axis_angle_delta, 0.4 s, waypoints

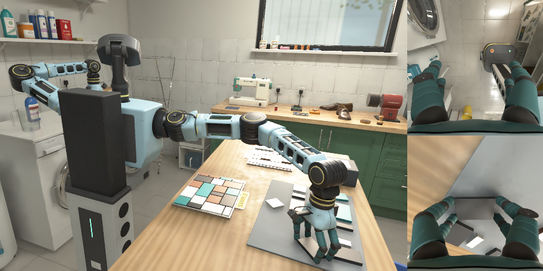R -111 -737 20, 0 0 -100, 81 59 0, 68, tips 19 -42 131, 19 42 131, -19 43 131, -19 -42 131. L 301 349 200, -1 1 -100, 0 -100 -1, 112, tips 19 66 131, 19 -66 131, -19 -66 131, -19 66 131. Base. Camera -748 -644 522, 89 32 -32, 35 -94 3

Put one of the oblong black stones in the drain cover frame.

right position: 0.5 0.0 1.6; rotation: 0.09 0.05 0.99 1.0; gripper: 5.0; thumb: 0.0 1.9 -0.2; index: 0.0 -2.9 -0.5; middle: 0.0 -2.8 -0.4; ring: 0.0 2.8 -0.4
left position: 0.0 -0.1 0.1
base: 0.0 0.0 0.0
